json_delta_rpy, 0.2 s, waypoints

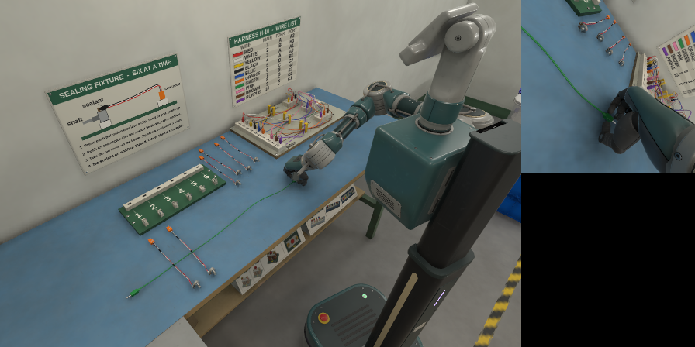R 414 112 799, 6 -20 -98, 95 31 0, 8, tips 18 31 107, 18 64 108, 6 44 74, -10 40 66, -22 39 60. Base. Camera -334 630 1608, 68 -34 -65, -45 -89 -1

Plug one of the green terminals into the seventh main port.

{"arm": {"position": {"x": 0.5, "y": -0.4, "z": -2.5}, "rotation": {"roll": 0.1, "pitch": -0.1, "yaw": 0.0}, "grip": 0.09, "thumb": {"thumb_x": -0.1, "thumb_y": -0.3, "thumb_z": -0.2}, "index": {"index_x": -0.1, "index_y": -0.1, "index_z": -0.1}, "middle": {"middle_x": -0.1, "middle_y": 0.1, "middle_z": 0.2}, "little": {"little_x": 0.2, "little_y": 0.0, "little_z": 0.1}}, "base": {"forward": 0.0, "left": 0.1, "turn_left": 0.0}}
